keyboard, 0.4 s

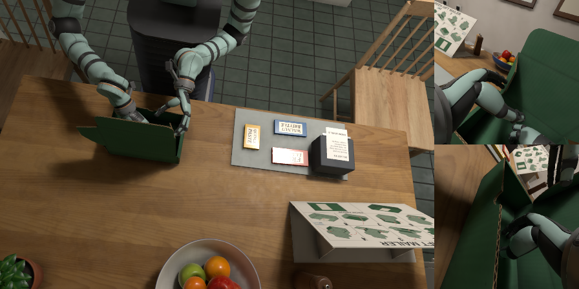R -134 960 374, -7 97 -21, 81 -6 -58, 29, tips 12 19 105, 18 61 105, 4 61 105. L -49 836 368, -69 36 -63, -68 1 74, 69, tips 13 1 105, 18 -82 105, 3 -79 105. Base. Camera 977, 12 93 34, 99 -12 0

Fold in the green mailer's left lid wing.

R> z2 L> a33 s25 q5 x2 index -1 2 1 middle 0 -1 0
